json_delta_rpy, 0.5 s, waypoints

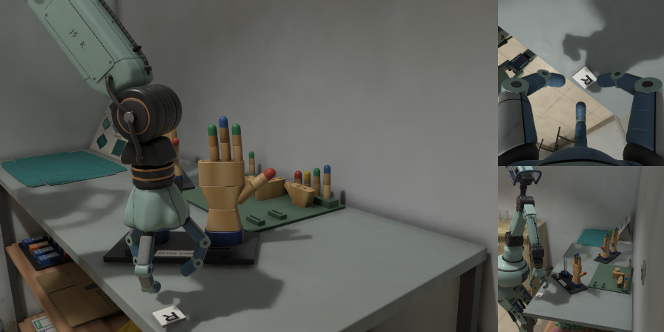R 294 -304 60, 2 2 -100, 23 -97 -2, 52, tips 0 -34 136, 30 17 135, -30 17 135. Base. Camera 24 -882 372, 59 78 -22, 79 -61 -3

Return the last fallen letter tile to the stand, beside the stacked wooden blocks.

{"arm": {"position": {"x": -2.6, "y": -13.2, "z": -10.0}, "rotation": {"roll": -1.6, "pitch": 1.3, "yaw": -17.1}, "thumb": {"thumb_x": 0.0, "thumb_y": 0.6, "thumb_z": 0.6}, "index": {"index_x": 0.5, "index_y": 0.2, "index_z": 0.0}, "middle": {"middle_x": -0.2, "middle_y": 0.2, "middle_z": 0.1}}, "base": {"forward": 0.1, "left": 0.1, "turn_left": 0.0}}
